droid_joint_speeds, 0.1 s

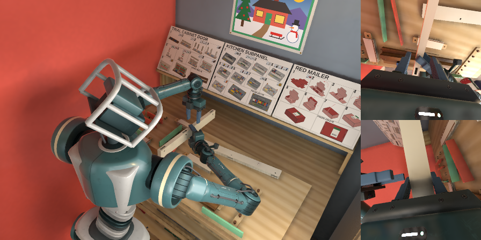R joints 44 47 -67 107 -27 -10 -5, 543 -59 200, 70 71 -8, -5 -6 -100, 50. L joints 92 -13 -74 29 83 -100 31, 567 -57 262, -6 -6 -100, -20 -98 7, 50. Torso joints 432. Base. Camera -528 -510 1154, 72 34 -61, 45 -89 3

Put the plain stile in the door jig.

[-0.02, 0.01, 0.02, 0.00, -0.01, 0.01, 0.00, 0.64, -0.10, -0.05, -0.03, -0.07, -0.06, 0.10, -0.04, 0.54, 0.000, 0.000, 0.000, 0.00]
